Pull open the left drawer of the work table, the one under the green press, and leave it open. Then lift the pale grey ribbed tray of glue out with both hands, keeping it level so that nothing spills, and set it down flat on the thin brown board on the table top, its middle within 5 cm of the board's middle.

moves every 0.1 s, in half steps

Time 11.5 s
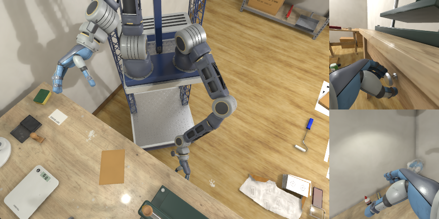C561 R438613338517547413401505484081t513490603i518589604m503590605r489590602e464585465 L518797310446557439425500566042t513489605i518435605m504435605r490435602e571709379

L495502494t500496500i500505500m500505500r500505500e480494485
L496500495t500496500i500506500m500505500r500505500e482494486
L496500497t500495500i500506500m500506500r500505500e485492487
Lt500495500i500506500m500506500r500505500e485492487
Lt500495500i500506500m500501500r500505500
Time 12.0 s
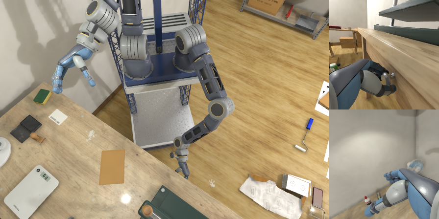C561 R438613338517547413401505484081t513490603i518589604m503590605r489590602e464585465 L517798309446557439425500566028t513483605i518443606m503443606r490443602e566707375

Lt500494500i500501500r500505500
L500498504t500492498i500505498m500504498r500506500
L501498506t502480494i499513496m500509497
L505498511t502474491i499517494m500511496
L510498517t503472489i499518493m501512495
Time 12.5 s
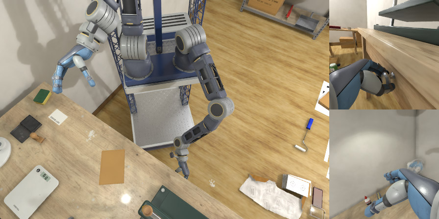C561 R438613338517547413401505484081t513490603i518589604m503590605r489590602e464585465 L517798309446557439425500566023t513479604i518444605m503443606r490450602e566707375

L520498528t503470487i499520492m501513495
L529498542500500500500t504466484i498522491
L538496557
L545496567499500498500
L551498575502502499500
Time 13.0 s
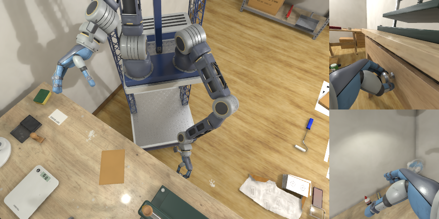C561 R438613338517547413401505483081t513490603i518589604m503590605r489590602e464585465 L522797318445557439426501568022t512478604i515444605m503443606r490450602e572706378

L557500582502502499500
L559500587502502499500
L561500591
L561500591503500501500
L561500591503502501500
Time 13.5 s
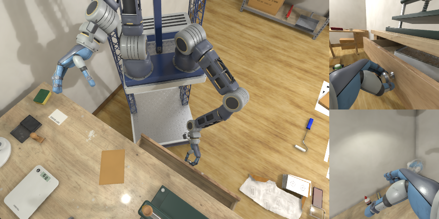C561 R438613338517547413401505484081t513490603i518589604m503590605r489590602e464585465 L535797337443558442429501570022t513478604i515444605m502443606r490450602e585703386

L561500591503502501500
L561500591502502499500
L561500591502502499500
L561500591503502501500
L562500592503502501500
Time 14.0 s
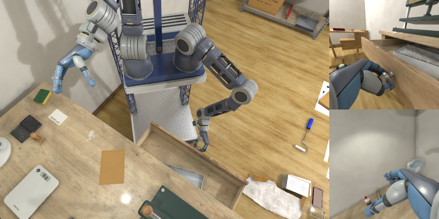C561 R438613338517547413401505483081t513490603i518589604m503590605r489590602e464585465 L549798357442559445432501573021t514477604i515444605m503443605r490450602e596701396

L562500592503502501500
L559498591503502501500e543490557
L559498591503502501500e542490560
L559498591502502499500e536492556
L559498591504502498500
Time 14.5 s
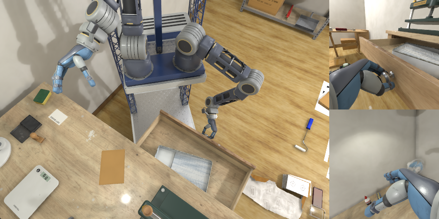C561 R438613338517547413401505484081t513490603i518589604m503590605r489590602e464585465 L563798378440560447434502575021t514477604i515445605m503443605r490450602e605699408

L558498590504502500500
L557498588503502501500
L552498582503502501500
L547498571502502499500
L539498559502502499500
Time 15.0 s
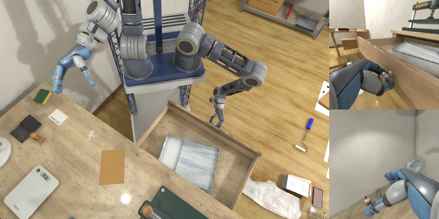C561 R438613338517547413401505484081t513490603i518589604m503590605r489590602e464585465 L576798396439561449437501578020t514476604i514445604m503443606r490450602e611698419

L533498551
L525498539
L519498531
hold
hold
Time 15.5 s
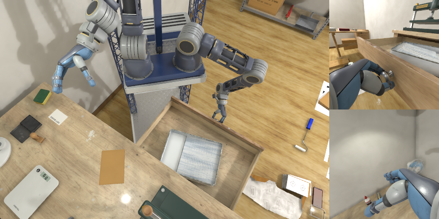C561 R438613338517547413401505484081t513490603i518589604m503590605r489590602e464585465 L580798402439561450438501578019t515476604i514445604m503443606r490450602e612698422

L509498514
Lt502469485i503520493
R499500503t500505501i500495501m500494500r500494500 Lt501476491i502516495m500510496
R504510503502502499500t500512501i500488501m500488500r500488500 L504498509500500500500t500491498i500505499m500504499
R511524504504504500500t500513501i500487501m500488500r500488500 L500498504t498501500i497499500m500499500r500499500
R521546503509506500500t500512500i500489500m500488500r500489500 L500498504t499503500i498497500m501497500r500496500
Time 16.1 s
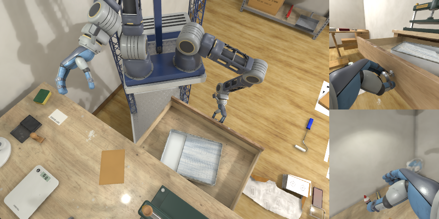C561 R439615338516548414401505485066t513500605i518578606m503579605r490579602e465585464 L580798402439561450438501578022t516477604i516444605m503442606r490450602e612698422

R529566501513508498500t500511500i500489500m500488500r500488500 L499496503t499505500i498496500m500495500r500494500
R536582501514510498500t500511500i500490500m500488500r500488500 L499494503t498512500i500489500m500490499r500487500
R539590503514510498500t500504500i500499500m500499500r500495500 L500492504t498509500i501488500
R542594504514512498500t501516498i500493499m500496499r500496500 L502488504i503492500m500496499r500490500
R542596504515512499500t500503500i500495500m500495500r500497500 L502484504t499501500i502500500m500501500
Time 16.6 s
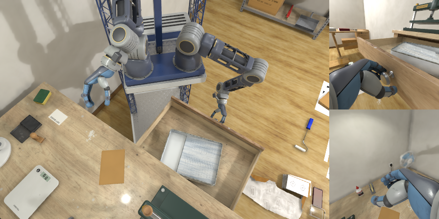C561 R449638338509558419400508495040t513514604i518567606m503568605r490566602e467582455 L580797403439561450438501578044t513488604i516430605m503432605r490436602e613697422

R541596503513510500500t500502500m500495500 L505474506497498499500i502503500
R540594505511510499500t500506499i500495499m500498500r500498500 L509466509497496499500
R541594507511510499500t500499500i500500499m500499500 L520456508500492500500
R539596508510510502500i500501500 L529450506502488499500
R539596508508510503500 L534444497501486497500e511442499
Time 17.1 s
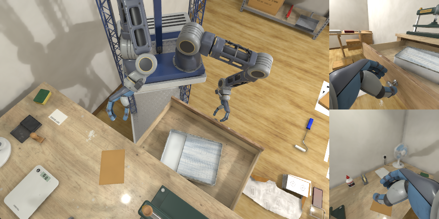C561 R460665339501567426400507506031t513518604i518561605m503562605r490563602e467581433 L585787404442562447433501574042t513488604i518433605m503434605r490433602e615687424

R539596508507510501500 L533442486499484498500e506444495
R538596511507510501500 L528444471499482498500
R537596513505508502500 L520448459499484498500
R537596513504508500500 L511456448499486498500
R536596514503506501500 L503464441497488499500
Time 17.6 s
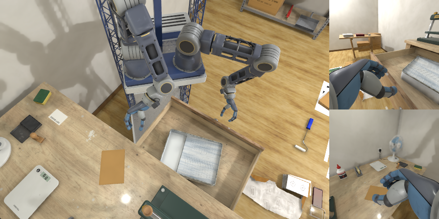C561 R471691341493571430401505515033t513517604i518562605m503562605r490563602e472589402 L592773395452563439423503564042t513488604i518433605m503434605r490433602e616672420

R535596517501506502500e539564391 L499472436498488501500
R535596519501506502500 L495482434499488503500
R534596519 L491492431499490503500
R534596521498504501500 L489498430499492503500
R533598522 L487504431501492502500
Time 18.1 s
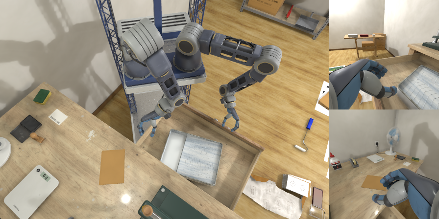C561 R481718346489571431402504519033t513517604i518562605m503562605r490563602e486610376 L590770376457561434417502556042t513488604i518433605m503434605r490433602e612667412

R533598522496504502500 L485510432502492504500e477510456
R531596523496502500500 L483514433500492504500
R529596524496502500500e556608460 L484516434500492504500
R530598526496500500500e554610470 L482520435502490504500
R530598526493500499500e558612483 L481520436502492504500
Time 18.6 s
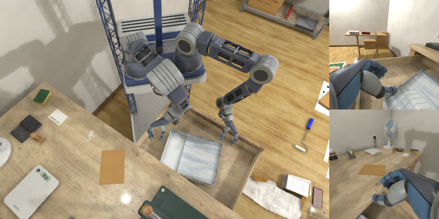C561 R489745352487568428402503521033t513517604i518562605m503562605r490563602e502638363 L586774357460560431413498549042t513488604i518433605m503434605r490433602e606670401

R528596526492500497500e555610494 L480522439501492506500
R528596526492500497500e549610501 L481522441501492506500
R526596527492500497500e547612511 L480520445502492504500
R526594527492498497500e541606516 L482518453502494504500
R523582525493498499500 L486514462501496502500
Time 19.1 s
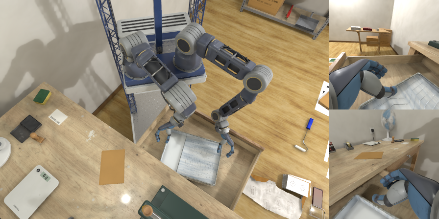C561 R497772358488562423402507521033t513517604i518562605m503562605r490563602e516668364 L581780342462559429410493543042t513488604i518433605m503434605r490433602e600676393

R517566521495498498500 L488510470501496502500
R511546515495500498500 L493506481
R507530510 L494504487500498500500
R504514505
hold
